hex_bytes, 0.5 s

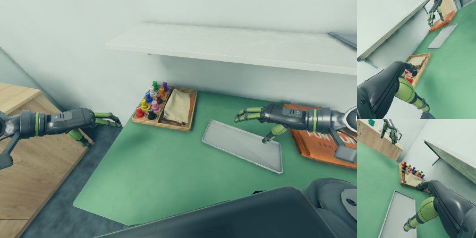R 257 344 242, -26 95 19, -75 -33 58, 96, tips 15 -12 123, 24 105 124, 6 106 125, -10 41 66, -21 39 59. L -257 344 221, 22 96 17, -78 28 -56, 96, tips 15 12 123, 24 -106 124, 6 -106 125, -10 -41 66, -21 -39 59. Base. Head -12 50. Camera 498, 0 77 64, 100 0 0

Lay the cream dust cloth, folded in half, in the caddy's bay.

done
